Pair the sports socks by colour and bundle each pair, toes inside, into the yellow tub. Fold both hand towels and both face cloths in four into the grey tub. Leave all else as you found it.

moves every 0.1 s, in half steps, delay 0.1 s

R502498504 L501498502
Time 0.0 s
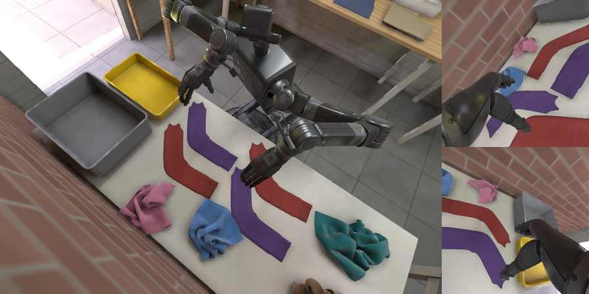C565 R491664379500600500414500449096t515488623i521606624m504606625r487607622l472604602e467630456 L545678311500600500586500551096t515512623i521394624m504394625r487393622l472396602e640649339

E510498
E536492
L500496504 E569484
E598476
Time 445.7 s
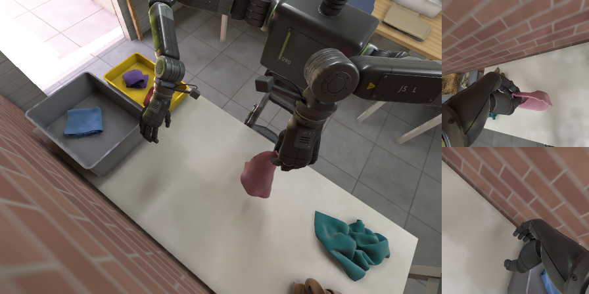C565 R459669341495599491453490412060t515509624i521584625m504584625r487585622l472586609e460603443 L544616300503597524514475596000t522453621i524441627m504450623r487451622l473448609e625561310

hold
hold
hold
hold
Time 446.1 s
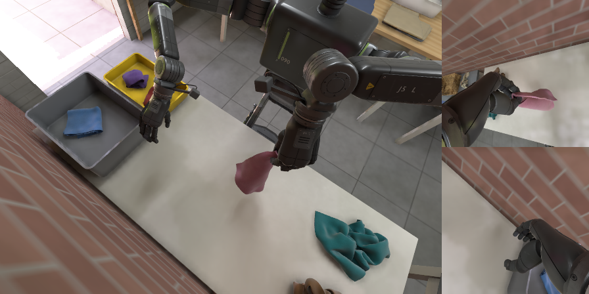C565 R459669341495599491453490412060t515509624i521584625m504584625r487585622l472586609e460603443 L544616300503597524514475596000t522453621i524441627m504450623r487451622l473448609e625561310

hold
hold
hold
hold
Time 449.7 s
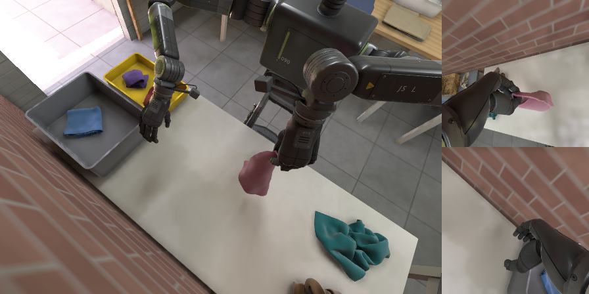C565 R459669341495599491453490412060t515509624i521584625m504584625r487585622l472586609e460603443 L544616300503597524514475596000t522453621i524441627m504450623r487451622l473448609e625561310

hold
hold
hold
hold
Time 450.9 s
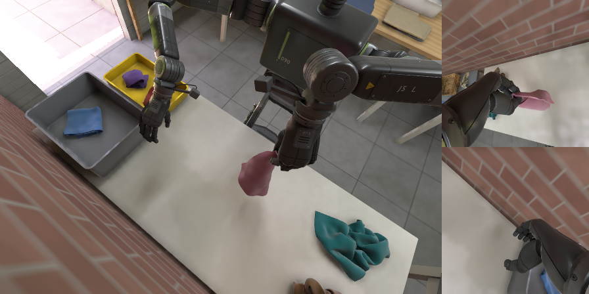C565 R459669341495599491453490412060t515509624i521584625m504584625r487585622l472586609e460603443 L544616300503597524514475596000t522453621i524441627m504450623r487451622l473448609e625561310

hold
hold
hold
hold
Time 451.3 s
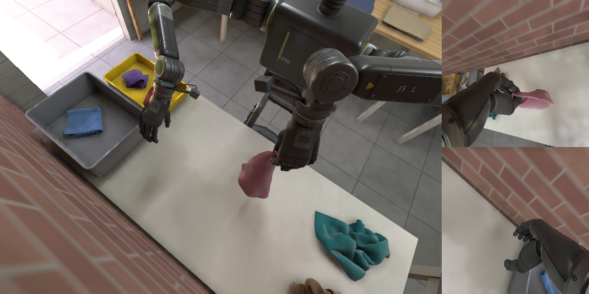C565 R459669341495599491453490412060t515509624i521584625m504584625r487585622l472586609e460603443 L544616300503597524514475596000t522453621i524441627m504450623r487451622l473448609e625561310

hold
hold
hold
hold
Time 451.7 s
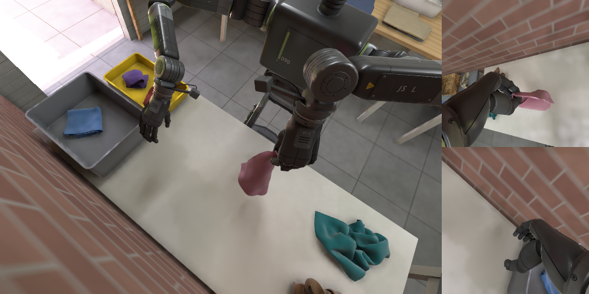C565 R459669341495599491453490412060t515509624i521584625m504584625r487585622l472586609e460603443 L544616300503597524514475596000t522453621i524441627m504450623r487451622l473448609e625561310

hold
hold
hold
hold
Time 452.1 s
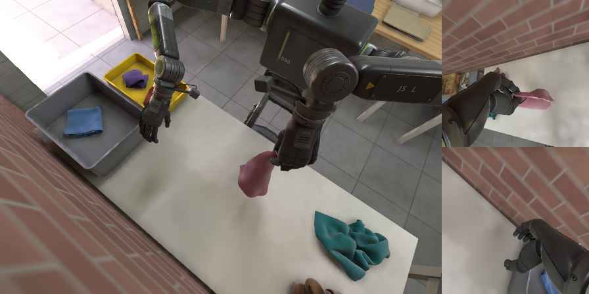C565 R459669341495599491453490412060t515509624i521584625m504584625r487585622l472586609e460603443 L544616300503597524514475596000t522453621i524441627m504450623r487451622l473448609e625561310

hold
hold
hold
hold
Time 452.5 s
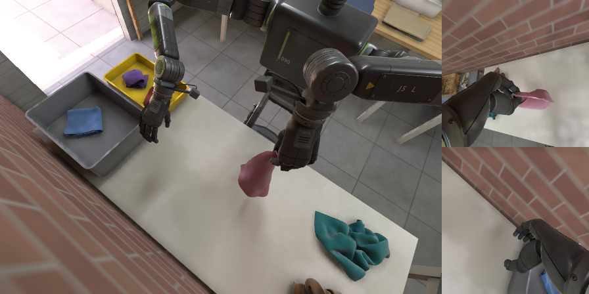C565 R459669341495599491453490412060t515509624i521584625m504584625r487585622l472586609e460603443 L544616300503597524514475596000t522453621i524441627m504450623r487451622l473448609e625561310

hold
hold
hold
hold
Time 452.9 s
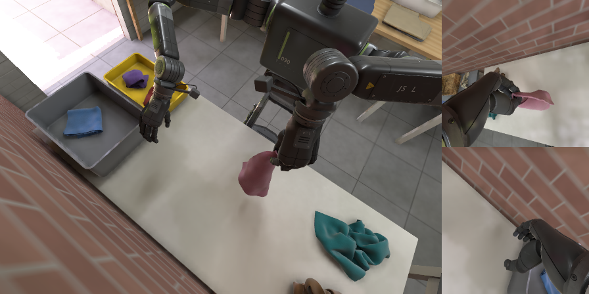C565 R459669341495599491453490412060t515509624i521584625m504584625r487585622l472586609e460603443 L544616300503597524514475596000t522453621i524441627m504450623r487451622l473448609e625561310

hold
hold
hold
hold
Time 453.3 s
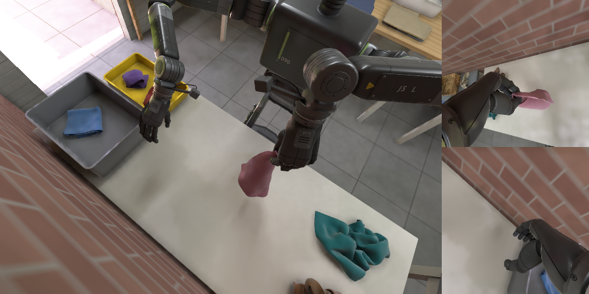C565 R459669341495599491453490412060t515509624i521584625m504584625r487585622l472586609e460603443 L544616300503597524514475596000t522453621i524441627m504450623r487451622l473448609e625561310

hold
hold
hold
hold
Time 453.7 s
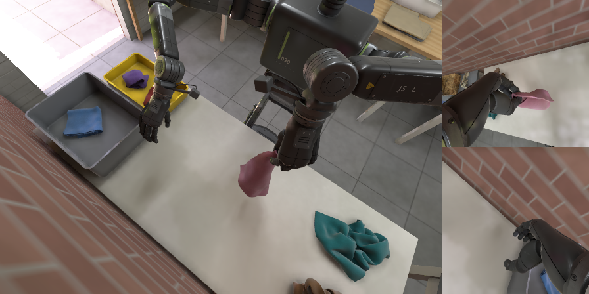C565 R459669341495599491453490412060t515509624i521584625m504584625r487585622l472586609e460603443 L544616300503597524514475596000t522453621i524441627m504450623r487451622l473448609e625561310

hold
hold
hold
hold
hold
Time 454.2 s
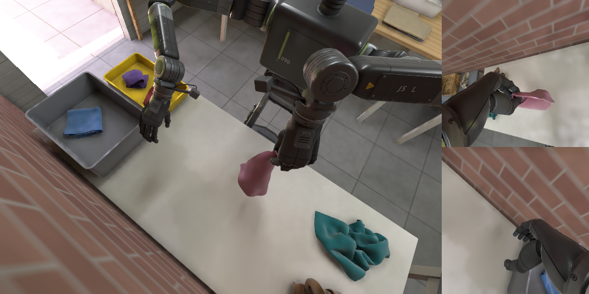C565 R459669341495599491453490412060t515509624i521584625m504584625r487585622l472586609e460603443 L544616300503597524514475596000t522453621i524441627m504450623r487451622l473448609e625561310

hold
hold
hold
hold
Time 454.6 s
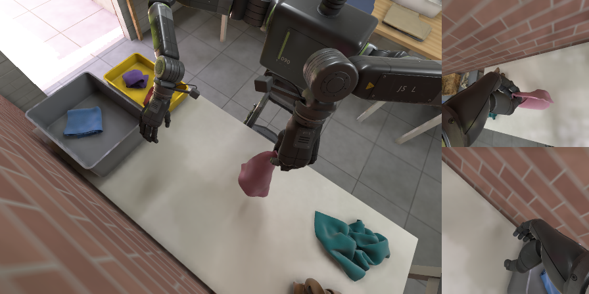C565 R459669341495599491453490412060t515509624i521584625m504584625r487585622l472586609e460603443 L544616300503597524514475596000t522453621i524441627m504450623r487451622l473448609e625561310

hold
R516494495495504491500t500501500i500499500m500499500r500499500l500499500 L501494502500494500500
R530492489489508480500t500502500i500498500m500498500r500498500l500498500 L500490503500488500500
R536490487487510474500t500506500m500499500 L497488505500486500500
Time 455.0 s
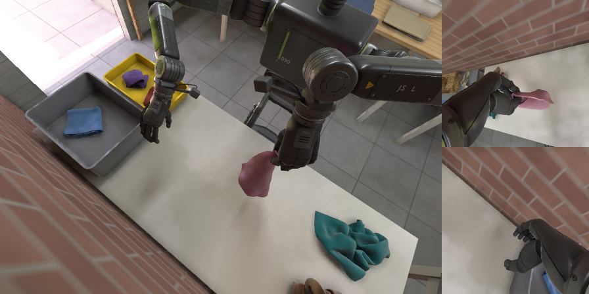C565 R461668340499599489451490413059t515510624i521584625m504584625r487584622l473586609e460604443 L543616300503597524511475596000t522453621i524441627m504450623r487451622l473448609e625561310

R536490487487510474500t500502500i500498500m500498500r500498500l500499500 L497490505500486500500
R536492487486510476500t500504500i500498500r500498500l500499500 L495488504500486500500
R537492489486510476500t501509499i500494499m500496499r500497500l500498500 L497488502500486500500
R536492487485510478500t500501500i500499500m500499500 L498488504500486500500
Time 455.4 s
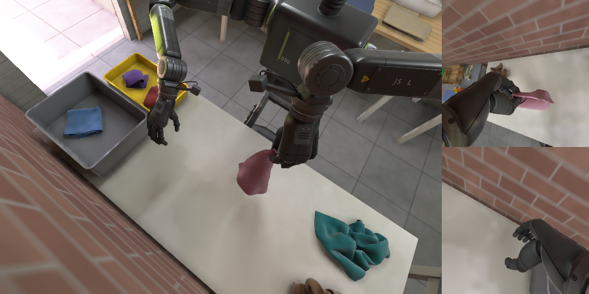C565 R468667337516597479444492418052t515514624i521581625m504582625r487582622l473584609e460606443 L542614301501597525501475597000t522453621i524441627m504450623r487451622l473448609e622559311

R538492487485512478500t500505500i500497500m500497500r500498500l500498500 L498488504500486500500
R537492486483512478500t499497500i500500501m500499500 L498490504500486500500
R537492486483510478500t500499500i500499500m500498500r500498500l500498500 L498490504500486500500
R537492489483510478500e500512503 L497488502500486500500
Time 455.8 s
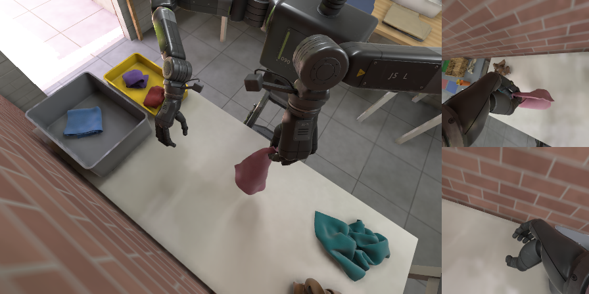C565 R476665334529590467436493424046t515518624i521578626m504579625r487580622l473581609e459609444 L541612301498597525491475597000t522453621i524441627m504450623r487451622l473448609e620558313

R537492489483510478500t500501500i500498500m500498500r500497500l500498500 L495488504500486500500
R538494487483512478500t500504500i500498500m500499500 L497490505500486500500
R538494487481512479500t500501500m500498500r500498500 L498490504500486500500
R538494487481512479500t500503500i500498500l500498500 L498488504500488500500
